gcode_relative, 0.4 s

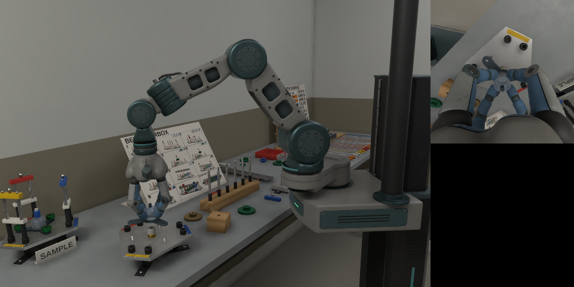R 586 175 133, 0 0 -100, 84 -55 0, 30, tips 0 -25 156, 25 0 157, 0 24 157, -24 0 157. Base. Camera 401 1010 492, 1 -98 -22, -100 0 -4

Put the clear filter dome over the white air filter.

G91 G1 X2.4 Y-2.5 Z-19.3 A0.0 B0.0 C0.0 S15.6
